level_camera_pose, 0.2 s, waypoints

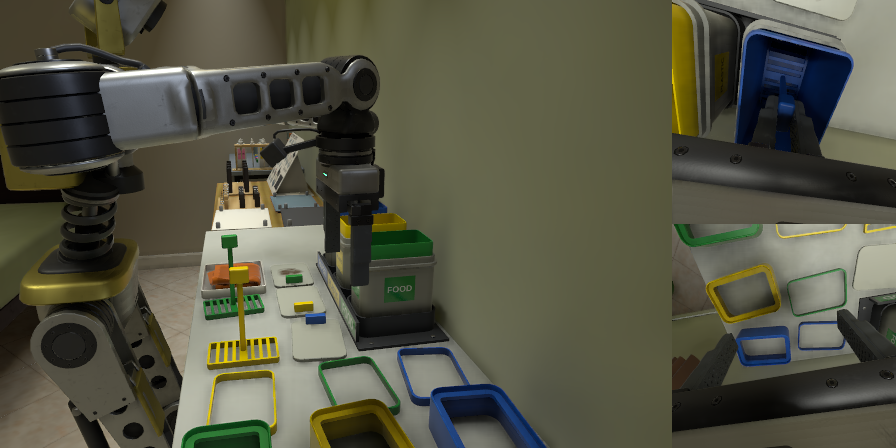R 11 205 567, 0 100 0, -26 0 96, 110. L 49 288 1138, -7 100 -2, -21 0 98, 15. Base. Camera 457, 0 27 96, 100 0 0
R503551392500600500474500596110 L512572535493600498479500598015 B500500500

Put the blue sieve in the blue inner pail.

L512572535493600498479500598042
